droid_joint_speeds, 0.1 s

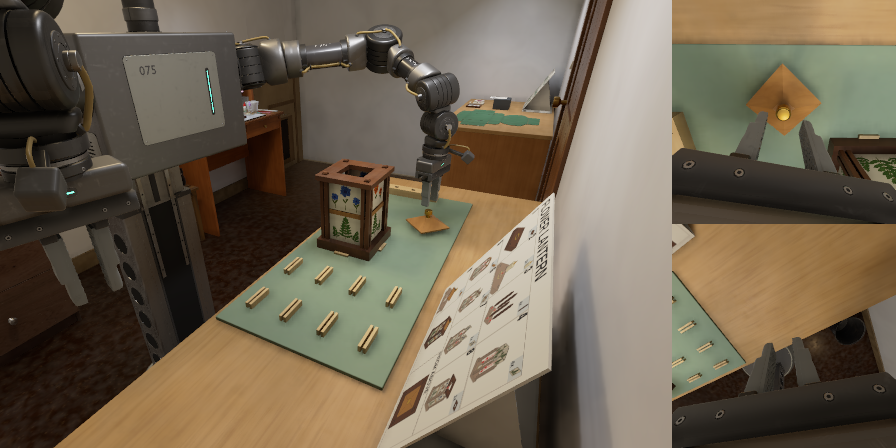R joints 131 48 -127 107 -78 24 -27, 490 -390 1086, 0 0 -100, -18 -98 0, 22. L joints 101 43 -124 82 -65 12 -59, 568 419 898, 0 0 -100, -13 -99 0, 40. Torso joints 746. Base. Camera 866 -509 1312, -49 74 -46, 84 55 -1

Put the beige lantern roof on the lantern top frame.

[0.00, 0.00, 0.00, 0.00, 0.00, 0.00, 0.00, 0.80, -0.17, -0.04, -0.02, -0.11, 0.13, -0.05, -0.08, 0.63, 0.001, 0.000, 0.000, 0.00]
